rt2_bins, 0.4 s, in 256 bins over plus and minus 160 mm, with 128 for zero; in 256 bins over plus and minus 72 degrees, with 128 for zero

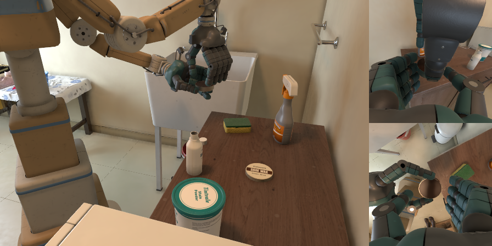R 602 -138 189, -1 0 -100, 31 -95 0, 93, tips 0 -61 180, 43 58 184, 14 58 184, -14 58 184, -43 58 184. L 597 -122 128, 33 -93 -17, -93 -35 14, 64, tips 0 47 179, 43 -43 183, 14 -43 183, -14 -43 183, -43 -43 183. Camera 82 -1032 523, 38 80 -47, 90 -44 -1

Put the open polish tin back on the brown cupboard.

0 128 129 103 128 128 128 154 128 140 128 128 116 128 128 116 128 128 116 128 128 116 128 128 128 128 128 128 128 174 128 128 128 128 128 128 128 128 128 128 128 128 128 128 128
